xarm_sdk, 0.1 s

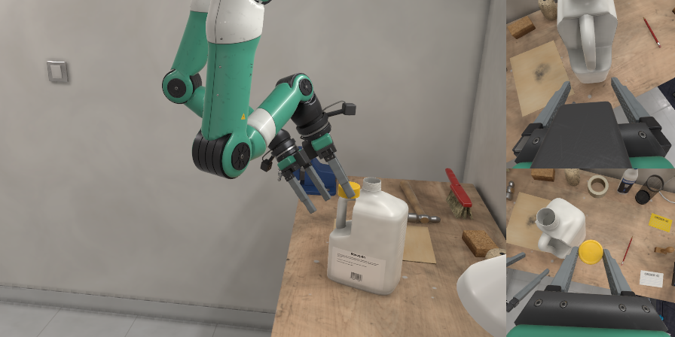R 234 -97 292, 50 -6 -86, -13 -99 0, 46. L 216 76 181, 51 -39 -77, -60 -80 0, 80. Base. Camera -89 -1158 738, 10 93 -35, 99 -11 1
right.set_servo_cartesian([234.4, -97.3, 291.9, -180.0, -30.3, -7.4])
right.set_gripper_position(491)
left.set_servo_cartesian([216.0, 75.9, 180.5, 179.9, -39.9, -36.8])
left.set_gripper_position(850)
base.move(0.0, 0.0, 0.0)

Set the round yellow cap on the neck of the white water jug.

right.set_servo_cartesian([247.8, -38.0, 311.9, -180.0, -30.3, -1.9])
right.set_gripper_position(387)
left.set_servo_cartesian([216.1, 76.1, 180.6, 179.9, -39.9, -36.8])
base.move(-0.1, 0.1, 0.0)
